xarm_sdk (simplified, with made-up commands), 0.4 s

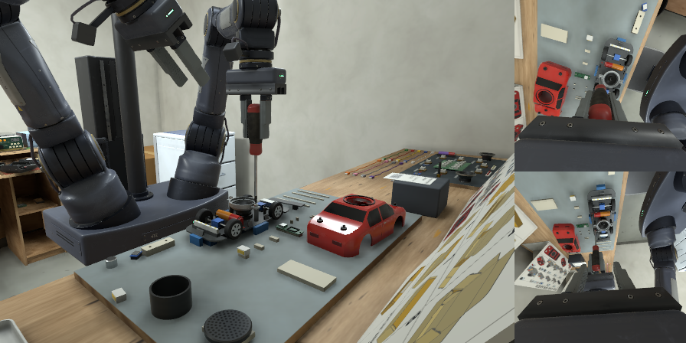R 425 -136 323, 1 67 -74, -100 1 0, 48. L 446 6 221, 0 0 -100, -99 -16 0, 29. Base. Camera 882 -495 298, -64 74 -23, 76 65 -1
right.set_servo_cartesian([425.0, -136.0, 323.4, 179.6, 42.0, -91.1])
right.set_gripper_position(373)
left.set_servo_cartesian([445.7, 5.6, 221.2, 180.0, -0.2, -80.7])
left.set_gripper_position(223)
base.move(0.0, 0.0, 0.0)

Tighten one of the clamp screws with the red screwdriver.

right.set_servo_cartesian([424.9, -136.2, 323.4, 179.6, 42.0, -91.1])
left.set_servo_cartesian([445.7, 6.6, 219.3, 179.9, -0.1, -80.8])
left.set_gripper_position(0)
base.move(0.0, 0.1, 0.0)
